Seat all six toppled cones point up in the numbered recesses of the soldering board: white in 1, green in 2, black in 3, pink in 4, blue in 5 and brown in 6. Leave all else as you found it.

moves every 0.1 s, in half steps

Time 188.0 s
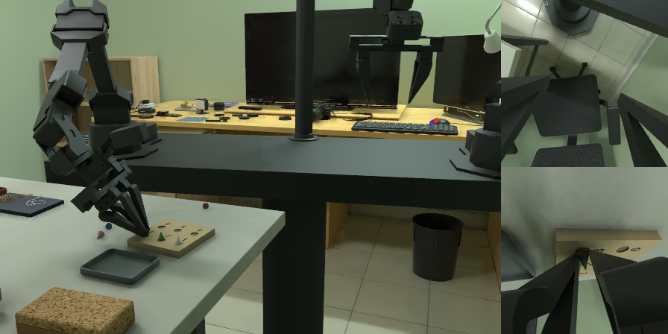C515 R458570416564577499506496600011 L559525448499600500597501477066

R503468487493500499500
R501466486491500498500
hold
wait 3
R503442490493504502500
R502420491494510508500
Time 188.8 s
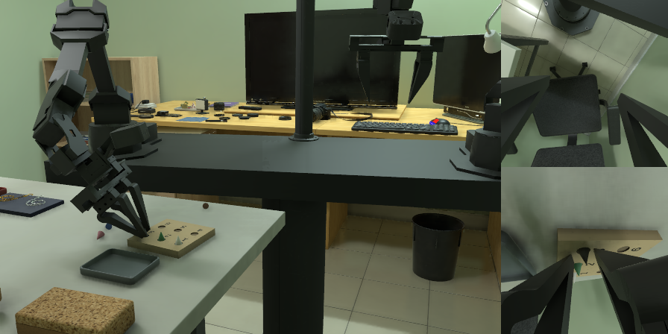C515 R458570416564577499506495600021 L559525448499600500597501477066

R498406493495528525500
R494406495498544543515
R491422495504560558500
R485440496509568564500
R476464498519576568500
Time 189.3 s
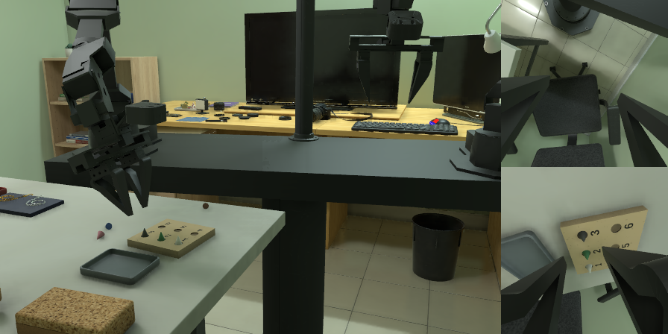C515 R454562417532594491546493589036 L559525448499600500597501477066

R464480496529584565500
R451486496538592560500
R439498502546600551500
R434498508548606539500
R437500513546608525500
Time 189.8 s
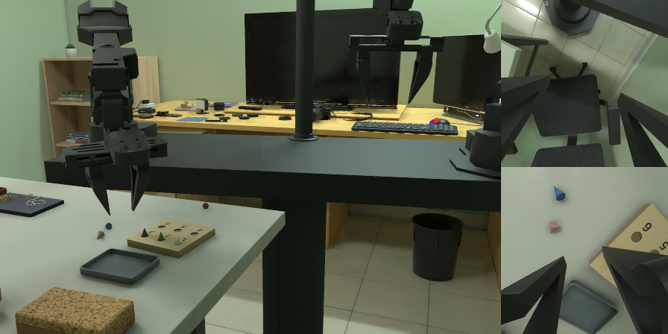C515 R446563419495599515593499538036 L559525448499600500597501477066

R439506512538604513500
R441514506527596504500
R452518502517578501500
R464518499508560499500
R481508498503536500500
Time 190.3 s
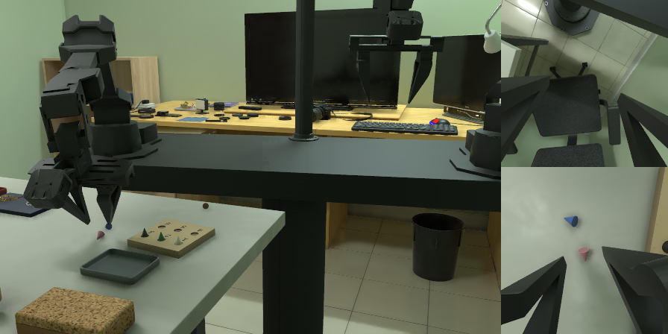C515 R436569422505594533598502481036 L559525448499600500597501477066

hold
R498494499498508499500
hold
hold
R501494496497506500500
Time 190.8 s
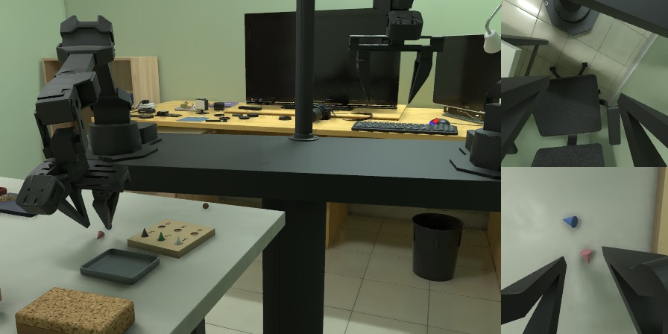C515 R435570422506594534597502477036 L559525448499600500597501477066

R503502497496508499485
R504512498
R504518498498506499500
R503510497
R503504497498502499500
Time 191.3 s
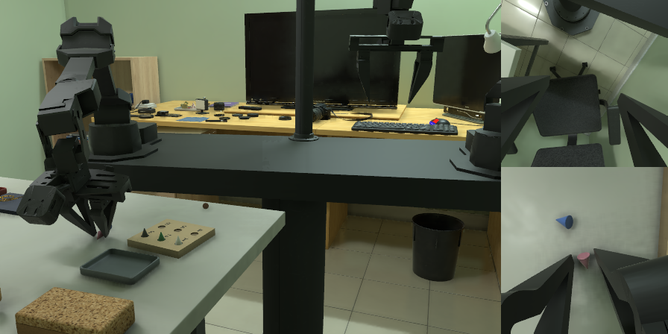C515 R436574423507594533596502473021 L559525448499600500597501477066

hold
hold
hold
hold
R502484491496500499489
R502476488493500499500
R503474487
R503474487493500499497
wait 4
R508444484491500498500
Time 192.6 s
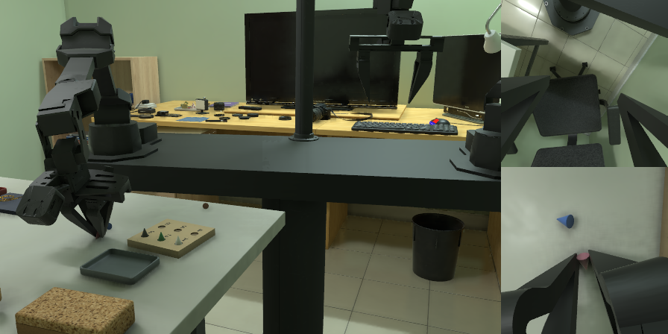C515 R436574423507594534596502473011 L559525448499600500597501477066

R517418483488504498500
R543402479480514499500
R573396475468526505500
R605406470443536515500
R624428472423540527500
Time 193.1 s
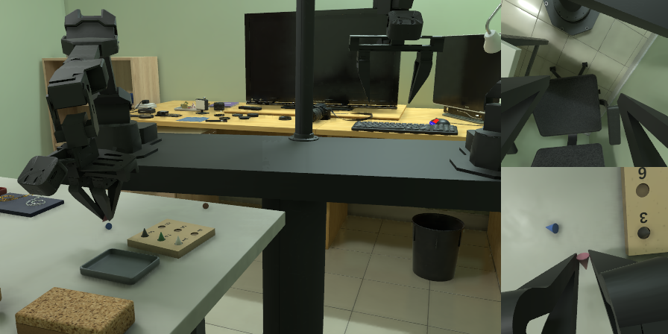C515 R442565420507597523592503460011 L559525448499600500597501477066

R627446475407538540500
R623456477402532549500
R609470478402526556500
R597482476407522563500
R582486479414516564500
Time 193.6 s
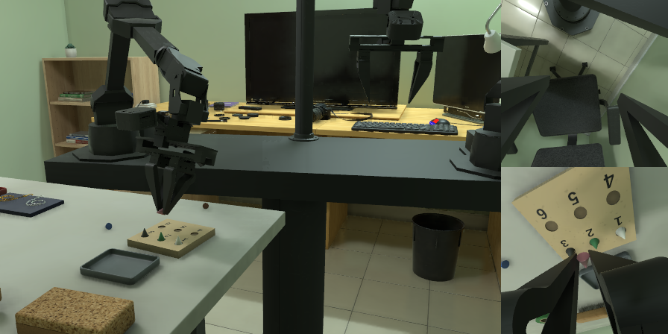C515 R464563417472590467576500435011 L559525448499600500597501477066

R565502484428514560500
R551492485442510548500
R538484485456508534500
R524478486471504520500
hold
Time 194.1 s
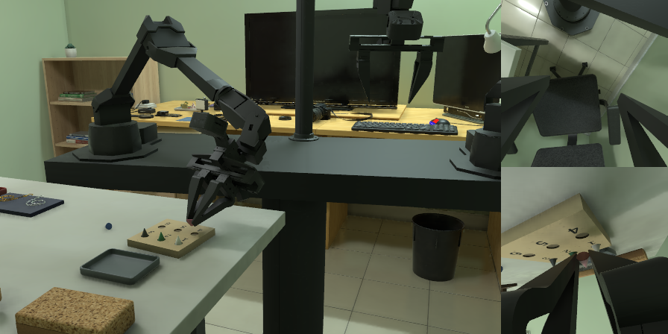C515 R473566416443560443571500429011 L559525448499600500597501477066

hold
hold
R506486487
R503494484
R501496483494500495500
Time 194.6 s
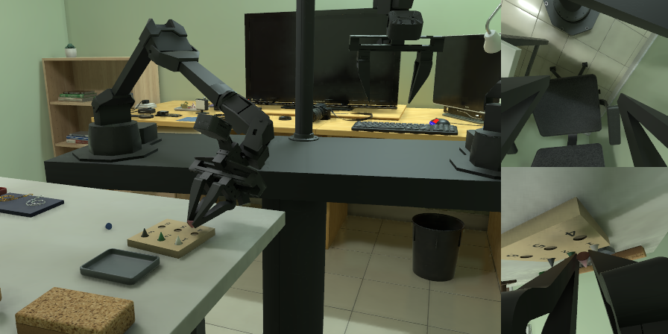C515 R473567416442557442571500429011 L559525448499600500597501477066

R501492483
R500486484
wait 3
R500478490
R499478492494500498500
R501478493
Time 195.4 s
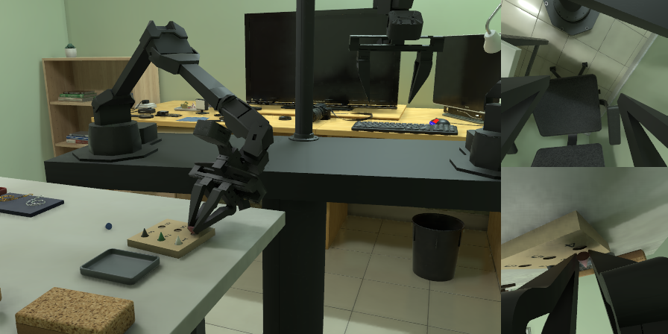C515 R473569415443558442571499430011 L559525448499600500597501477066

hold
R499478494
hold
R501476493
R505468494493500496500
R508462494491500495500
R509460495
hold
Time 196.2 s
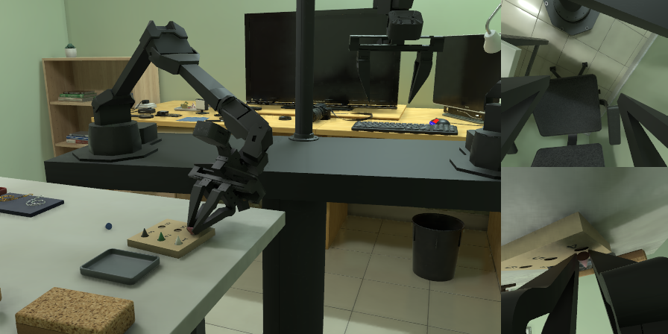C515 R473569416443557441571499430011 L559525448499600500597501477066

hold
R509464492493498496510
R506468489
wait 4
R504470493495502496500
hold
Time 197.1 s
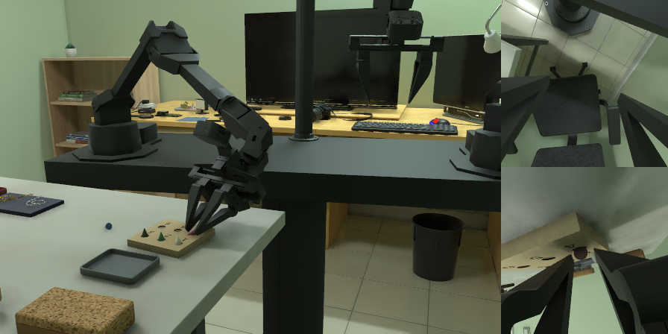C515 R473569415443557441572499430021 L559525448499600500597501477066

hold
hold
R506448487500502487500
R504430485509506476500
R504422483523512459500
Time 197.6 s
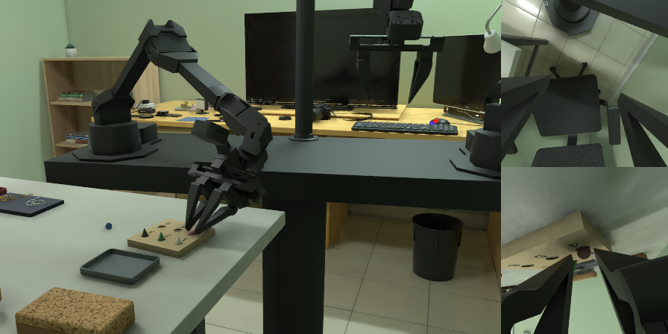C515 R473569416443561444571501429021 L559525448499600500597501477066

R502424481536518441515
R498446483550524427500
R497466487560528417500
R498472496561530410500
R502474501559528406500
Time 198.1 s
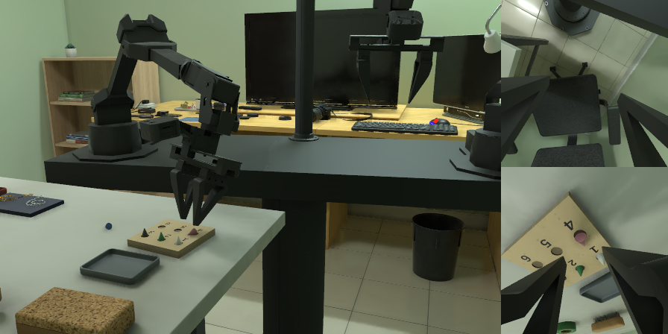C515 R472567416476596486558502418036 L559525448499600500597501477066

R507480504553524411500
R514478496546520419500
R516478493535516433500
R516478490525512448500
R513478490512506466500
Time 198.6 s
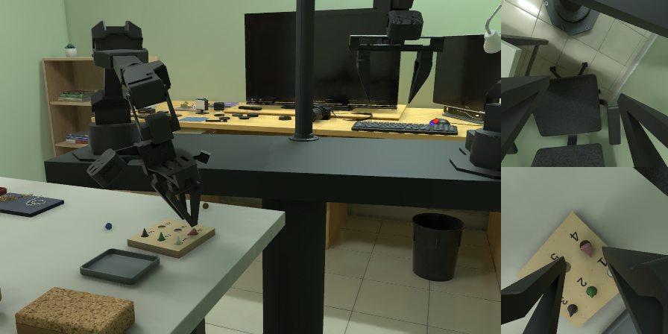C515 R473567417522596516547504412036 L559525448499600500597501477066

hold
hold
R508476491495500493500
hold
hold
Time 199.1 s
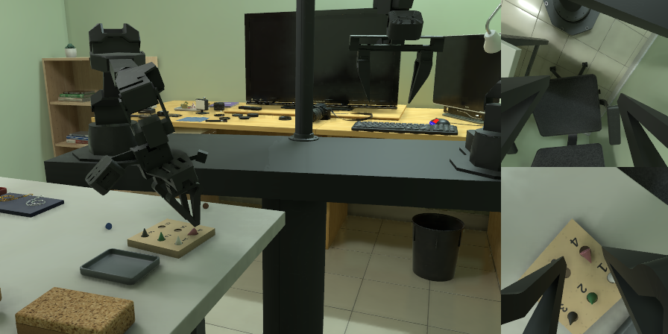C515 R474567417527595518547504412036 L559525448499600500597501477066

R508486494494502498500
R511498496496502499485
R510510500
R509520505498500499500
R511516506
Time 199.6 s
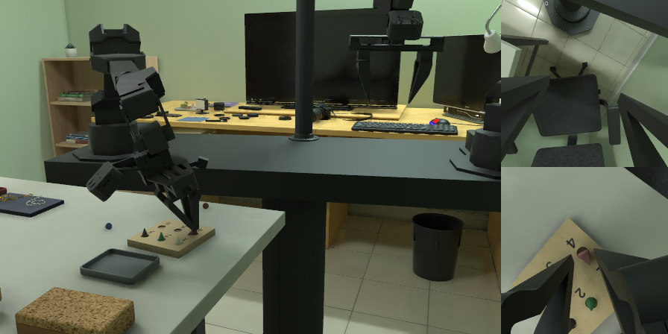C515 R474570417527595517545503411021 L559525448499600500597501477066

R510506503
hold
hold
R508480496495498496489
R505472491493500496500
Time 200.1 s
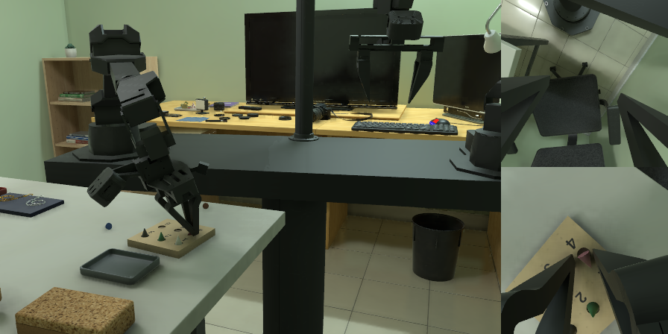C515 R474572418527595518545503411011 L559525448499600500597501477066

R505470491
R503470490493500496497
hold
hold
R504470493494500498500
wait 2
R505446497490500502500
R506424499485498509500
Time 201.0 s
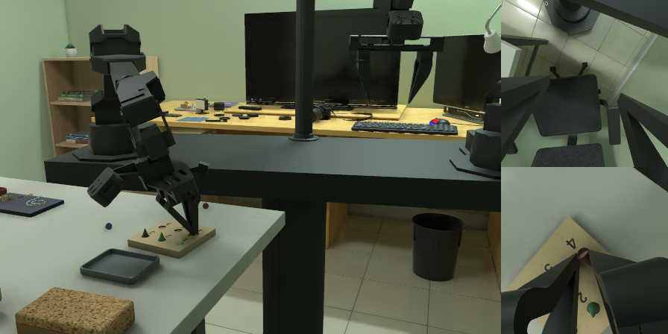C515 R474572417527595517545503411010 L559525448499600500597501477066

R504410498473496530500
R507404495461492548500
R511416493450490570500
R514432493443488582500
R511454493439486590500
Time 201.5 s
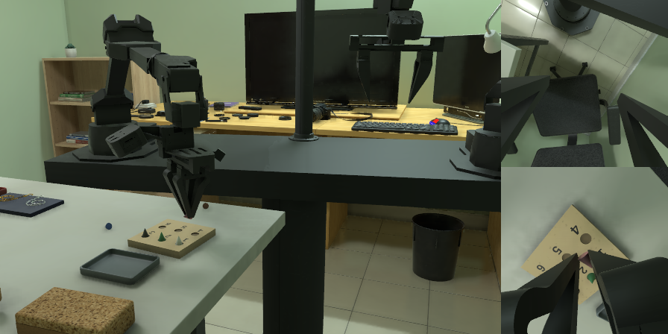C515 R473565418491600498547502412010 L559525448499600500597501477066

R508470491439484593500
R505488491443486585500
R502506491449488577500
R499510492458490561500
R499506492466492547500
